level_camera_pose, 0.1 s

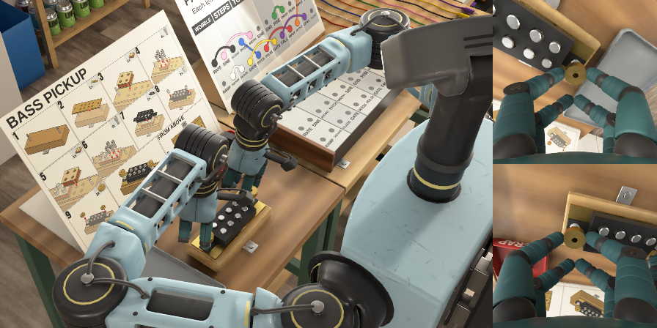R 6 941 816, -10 99 4, -40 0 -92, 23, tips 19 -20 131, 19 20 131, -19 7 127, -19 -8 127. L -77 941 702, -7 100 1, -8 0 -100, 23, tips 19 20 131, 19 -19 131, -19 -9 128, -19 6 127. Base. Camera 1016, 1 73 68, 100 -1 0
R502735454490599504460500408023t500500500i500500500m500500500r500500500 L481735426493600501492500400023t500500500i500500500m500500500r500500500 B500500500

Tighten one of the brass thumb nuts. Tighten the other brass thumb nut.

R501735452488599497520500402030t500497500i500503500m500505500r500494500 L481735423495600497550500414032t500505500i500495500m500491502r500512502
